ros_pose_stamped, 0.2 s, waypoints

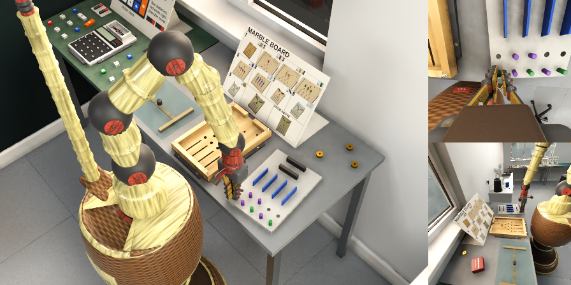R 295 -142 41, 1 0 -100, 6 -100 0, 9. Camera -386 -840 1499, 42 48 -77, 71 -70 -5
pose: {position: {x: 0.2946, y: -0.1418, z: 0.0409}, orientation: {x: 1.000, y: 0.028, z: 0.003, w: 0.000}}
gripper: {position: 0.0088}

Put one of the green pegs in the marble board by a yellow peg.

pose: {position: {x: 0.2944, y: -0.1417, z: 0.0482}, orientation: {x: 1.000, y: 0.028, z: 0.004, w: 0.000}}
gripper: {position: 0.0000}
